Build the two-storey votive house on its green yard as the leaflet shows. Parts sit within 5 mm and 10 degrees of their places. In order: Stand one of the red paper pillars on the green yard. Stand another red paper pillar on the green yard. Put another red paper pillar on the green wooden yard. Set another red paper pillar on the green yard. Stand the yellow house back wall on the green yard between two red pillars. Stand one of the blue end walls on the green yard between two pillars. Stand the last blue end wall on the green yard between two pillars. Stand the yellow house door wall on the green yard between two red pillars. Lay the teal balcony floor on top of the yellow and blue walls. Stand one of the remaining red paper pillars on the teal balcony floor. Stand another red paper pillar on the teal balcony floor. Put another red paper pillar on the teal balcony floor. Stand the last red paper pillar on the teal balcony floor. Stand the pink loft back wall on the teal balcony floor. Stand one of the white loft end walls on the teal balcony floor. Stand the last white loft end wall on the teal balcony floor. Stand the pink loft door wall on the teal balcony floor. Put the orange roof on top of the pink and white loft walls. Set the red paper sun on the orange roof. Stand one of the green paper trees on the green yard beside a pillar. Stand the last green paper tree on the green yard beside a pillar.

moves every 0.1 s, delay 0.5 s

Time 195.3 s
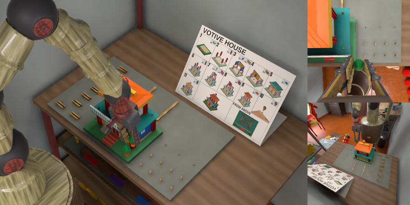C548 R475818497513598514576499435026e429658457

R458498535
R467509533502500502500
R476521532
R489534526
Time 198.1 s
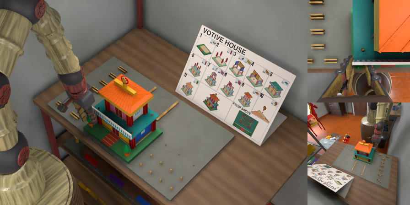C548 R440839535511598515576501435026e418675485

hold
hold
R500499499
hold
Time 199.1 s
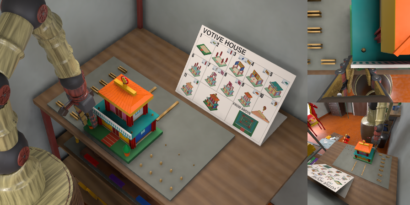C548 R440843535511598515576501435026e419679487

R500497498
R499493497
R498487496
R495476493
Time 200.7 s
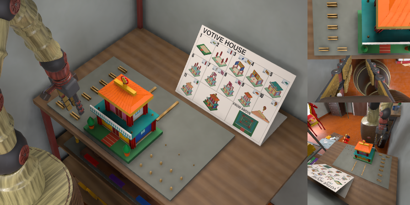C548 R429818530512598515576501435037e409660470

hold
hold
hold
hold
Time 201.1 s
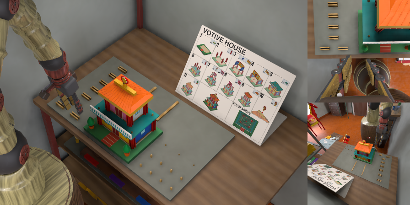C548 R429818531511598515576501435037e409659469

hold
hold
hold
hold
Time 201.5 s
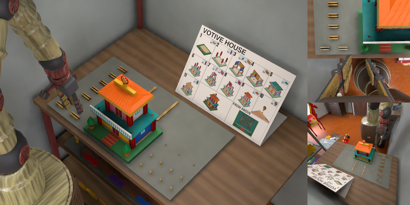C548 R429818531511598515576501435037e409659469

hold
hold
hold
hold
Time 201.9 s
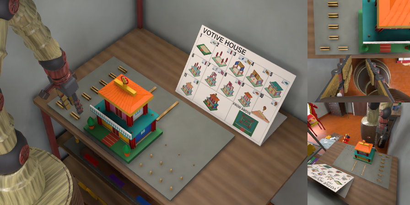C548 R429818531511598515576501435037e409659469

done
